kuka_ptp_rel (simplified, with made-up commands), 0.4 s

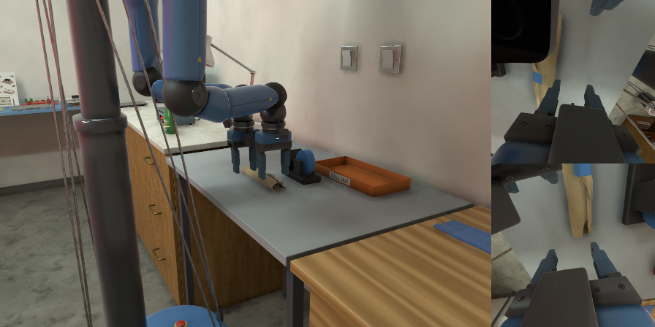R joints -23 -13 103 0 -90 -66, 330 -110 68, 0 0 -100, 100 -1 0, 66. L joints -43 -9 97 0 -88 -48, 297 15 55, 0 0 -100, -100 1 0, 48. Torso joints 845. Base. Camera -231 -1085 426, 42 86 -28, 90 -44 -2

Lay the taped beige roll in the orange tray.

L: PTP_REL {A1 0.01, A2 -0.15, A3 1.18, A4 0.00, A5 -1.03, A6 -0.01}
